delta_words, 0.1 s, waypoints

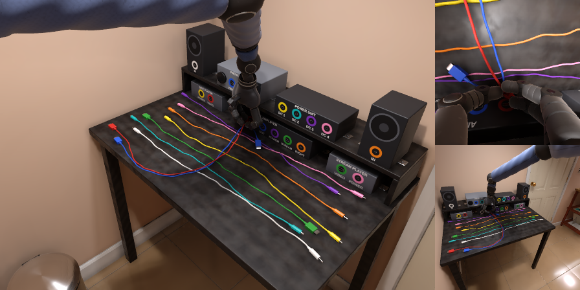R 107 736 1125, 2 98 18, -64 -13 75, 3, tips 0 -20 163, 15 -2 158, -15 14 159. Base. Camera 775, 1 60 80, 100 -1 0

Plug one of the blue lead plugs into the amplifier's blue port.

R left 2 near 2 tipaway 0 close 3t500522485i500492494m500485494 B500500500
